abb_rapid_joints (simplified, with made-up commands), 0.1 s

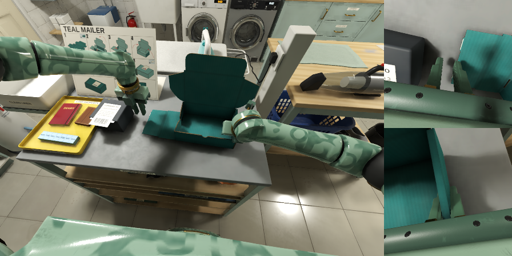R joints 63 32 -84 107 58 -95 110, 506 -119 20, 52 -2 -85, -6 -100 -2, 9. L joints 102 37 -123 79 122 -73 53, 543 274 54, 0 0 -100, -8 -100 0, 20. Torso joints 358. Base. Head 6 53. Camera 130 9 526, 60 7 -80, 11 -99 0
T_ROB_R: MoveAbsJ [62.6,32.2,-83.5,106.6,57.6,-95.3,109.6], v10, fine, tool0;
T_ROB_R: g_MoveTo 9.3;
T_ROB_L: MoveAbsJ [102.3,36.7,-123.5,78.9,122.2,-72.9,53.4], v10, fine, tool0;
T_ROB_L: g_MoveTo 20.2;
Set_torso [358.4];
Set_base [0.0,0.0,0.0];
Set_head [6.4,53.3];

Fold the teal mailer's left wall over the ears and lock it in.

T_ROB_R: MoveAbsJ [61.4,32.4,-84.5,106.2,54.1,-93.9,109.8], v80, fine, tool0;
T_ROB_R: g_MoveTo 8.2;
T_ROB_L: MoveAbsJ [97.2,35.9,-122.1,76.0,118.9,-70.2,52.8], v300, fine, tool0;
Set_torso [357.1];
